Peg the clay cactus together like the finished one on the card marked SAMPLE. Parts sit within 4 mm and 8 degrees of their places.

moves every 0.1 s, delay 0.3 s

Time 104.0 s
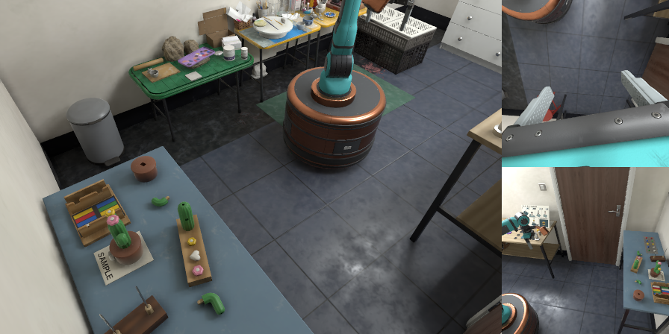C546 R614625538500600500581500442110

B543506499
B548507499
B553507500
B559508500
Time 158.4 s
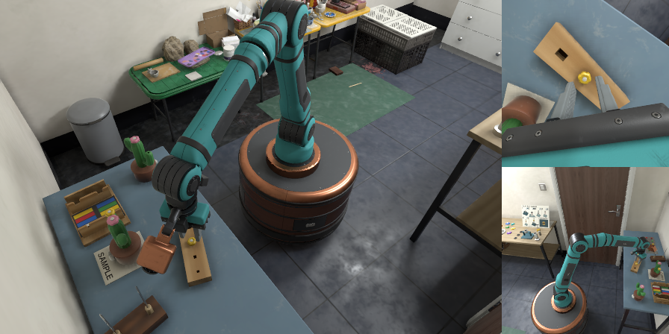C546 R459693372500600500597500476033

hold
hold
R500499502
R499499502
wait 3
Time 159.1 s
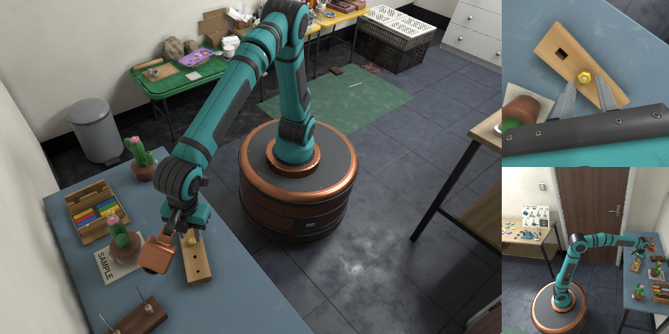C546 R459694372499600500597501476033

R500504501500500499500
R500510501
R500516501
R501516501
R501512501
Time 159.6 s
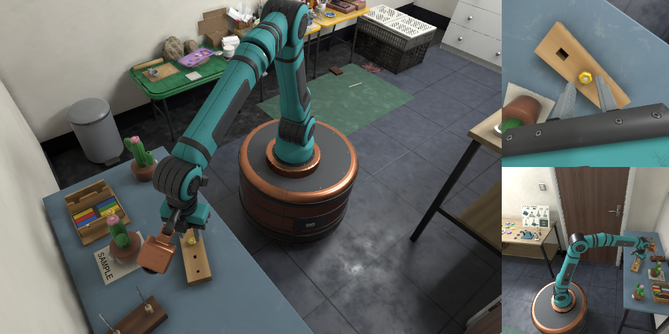C546 R458695372500600500597500476033

R500507501
R500503501
R500500501500500500467
hold
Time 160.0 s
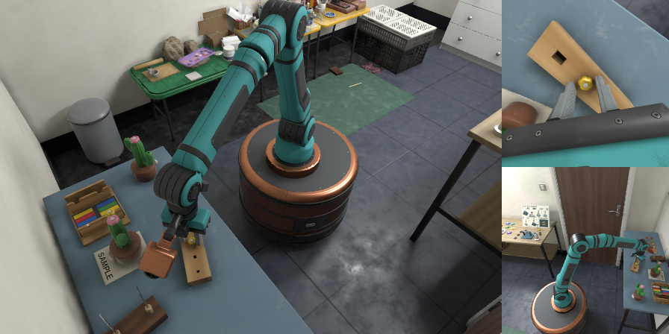C546 R459700372500600500597500476033

hold
hold
R500498501
R500493501
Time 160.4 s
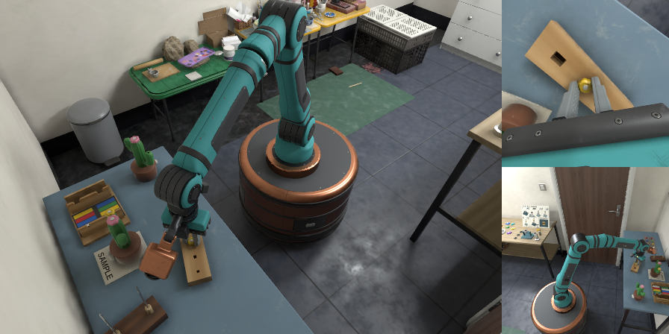C546 R458700372500600500597500476021

R500485501500501500500
R499473503500507500500
R496463508500515500500
R490453519499527501500
R482446529499538501500
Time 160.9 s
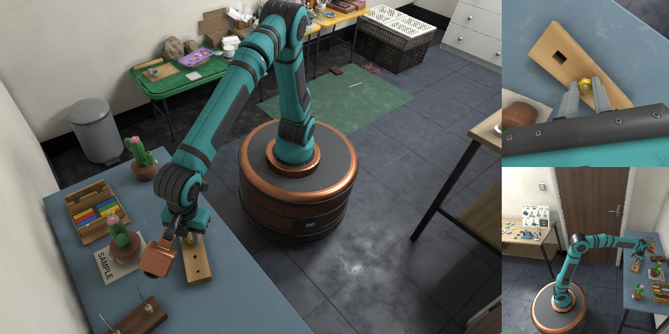C546 R458695372500600500596500472021

R476444540499545502500
R473447546500547501500
R472452549500547502500
R471456550500547502500
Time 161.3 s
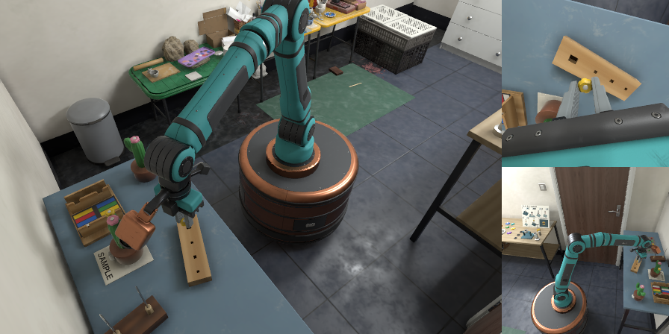C546 R452677382499600499574500433021

R470463551500547502500
R470468552500547502500
R471476552500547502500
R473482551500548502500
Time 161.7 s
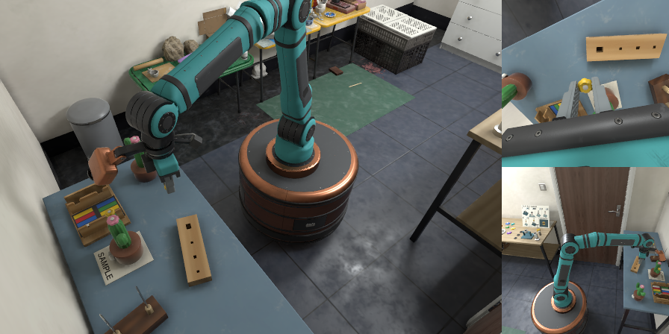C546 R443664397498600499532500405021

R474489550500548501500
R475495549500548501500
R476503546500547501500
R479510543500547502500
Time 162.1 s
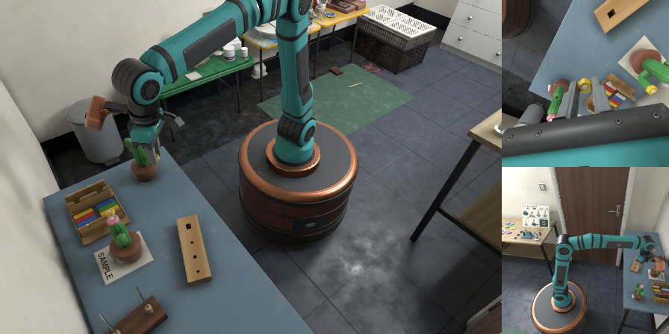C546 R433657414496600500475499403021

R482518536500544502500
R486523529500540501500
R491522519500530501500
R496516510500519501500
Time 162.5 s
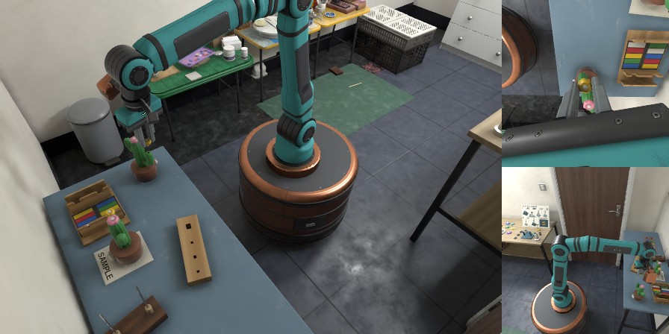C546 R424661431495600502423497436021

hold
R500502501500503500500
hold
hold
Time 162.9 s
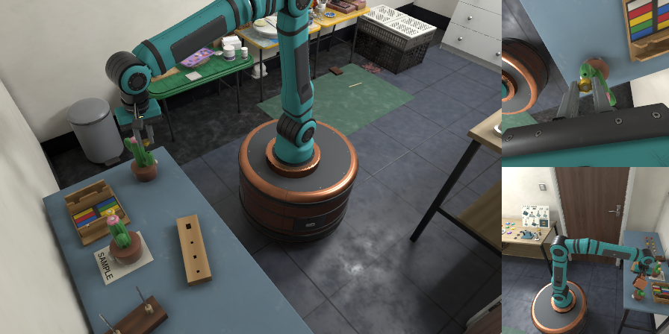C546 R422666434495600503411497455021

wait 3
R502499500
hold
hold
R502498500
hold
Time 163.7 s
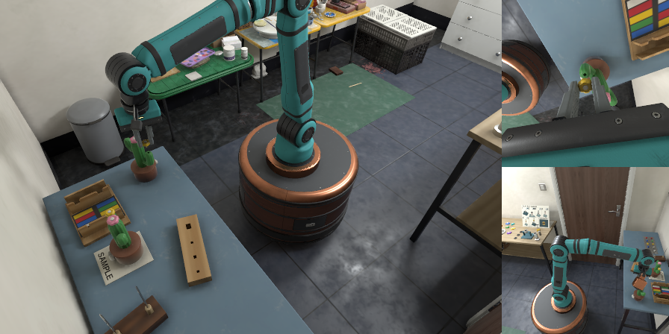C546 R422666434495600503410497456021

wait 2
R500506500501501500500
R500512500502502501500
R500514500
R501511501
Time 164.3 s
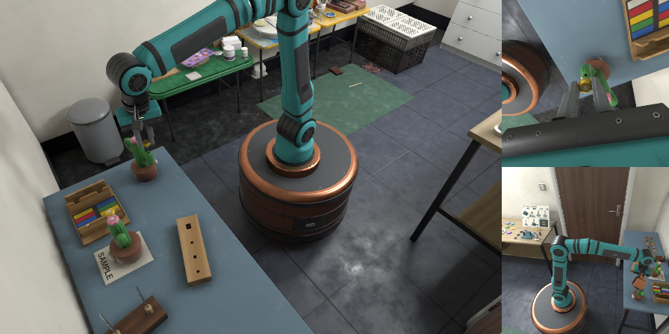C546 R422667434495600503410497456021

R501506501
R501505501
R501504500
R501504501
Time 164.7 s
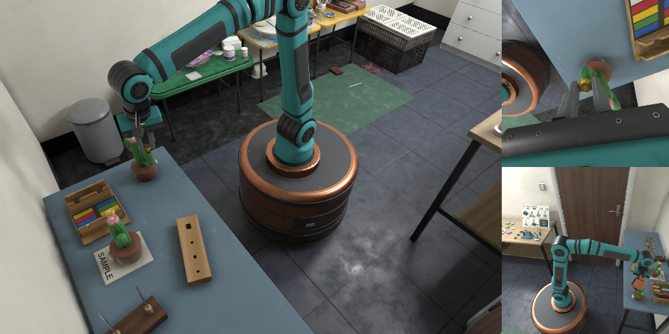C546 R422671434495600505410497457021

hold
hold
R501499500
hold
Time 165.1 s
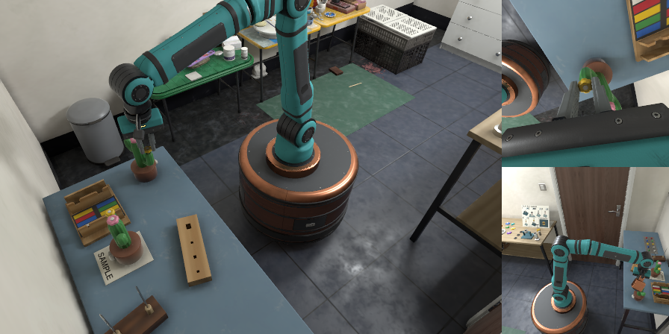C546 R422673434494600505410497457021

hold
R500501501
R500503502
R500504502
R500503502
R500502501
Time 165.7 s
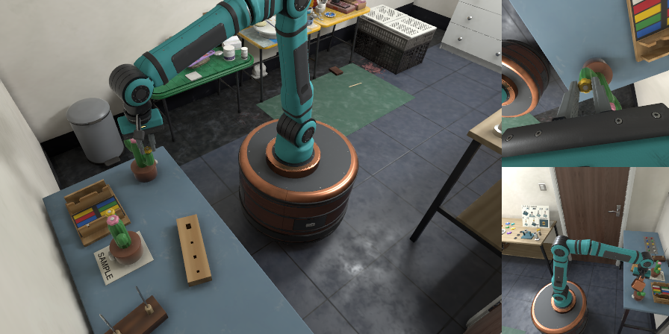C546 R422673434494600505410497457021

hold
R501501500
hold
hold
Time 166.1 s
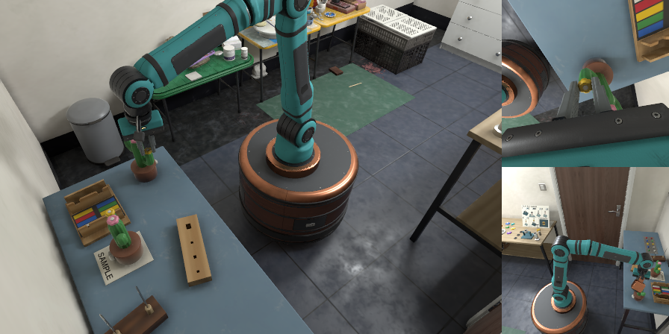C546 R422675434495600505410497457021

R501500501501500500512
hold
hold
hold
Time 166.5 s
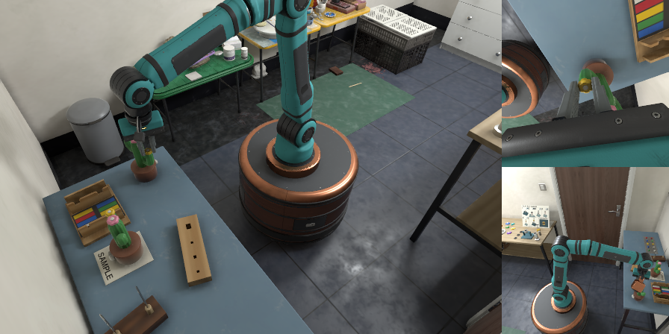C546 R422675434495600505410497457021

R501497500
R501492500
R501485500
R502473500
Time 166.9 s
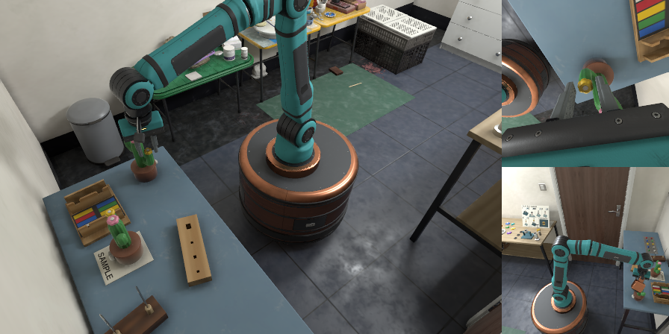C546 R422675434495600506410498457033

R503463499500500500526
R503456498
R503456498
R503466498
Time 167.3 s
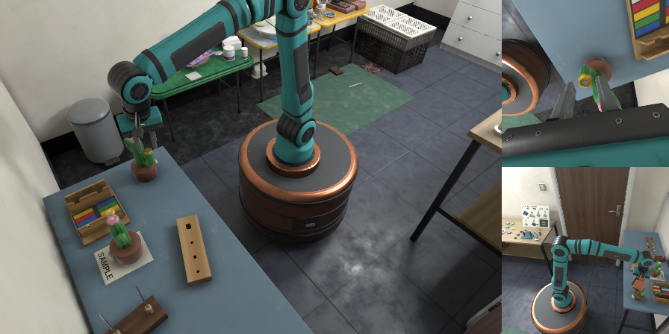C546 R422666434495600506410498457048

R502477499
R502489499
hold
R501498500
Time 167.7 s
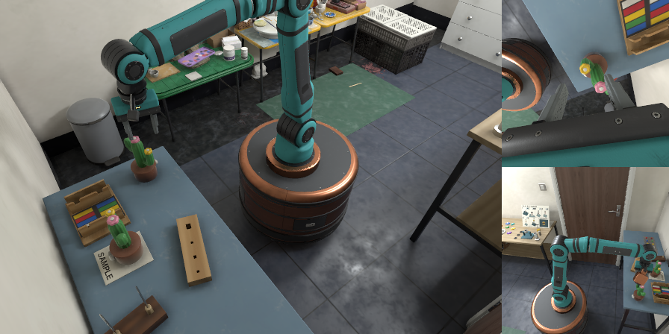C546 R423655433495600506410498457059

hold
hold
hold
hold
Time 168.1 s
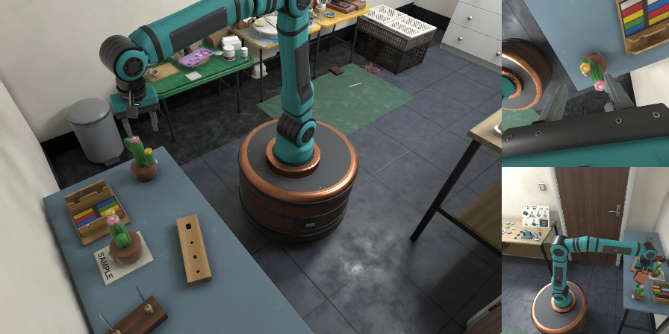C546 R423654433495600506410498457059

hold
hold
hold
hold
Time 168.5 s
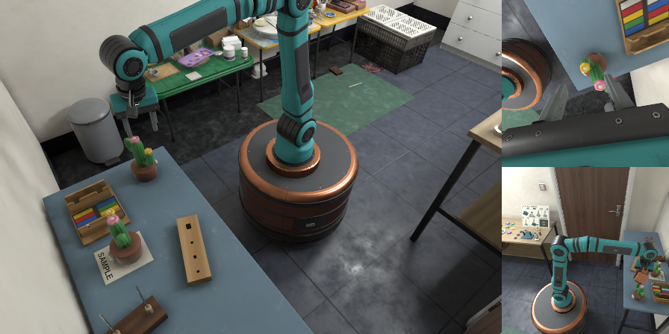C546 R423654433495600506410498457059

hold
hold
hold
hold
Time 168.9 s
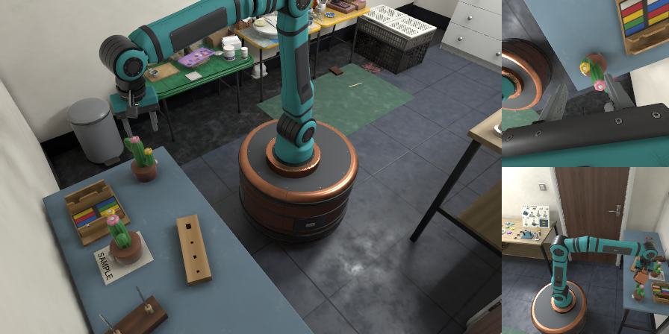C546 R423654433495600506410498457059

done
